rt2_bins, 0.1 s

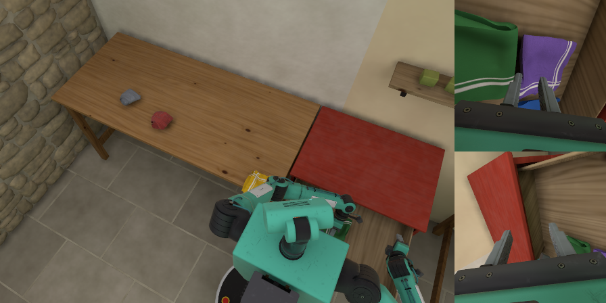R 419 -408 887, 76 1 -65, -65 -1 -76, 60. L 404 -164 687, -52 -1 -85, -85 0 52, 27. Base. Camera -278 9 2385, 44 27 -85, 47 -88 -4

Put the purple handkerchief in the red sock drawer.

0 128 128 128 128 128 128 116 125 128 136 128 119 128 183 128 128 128
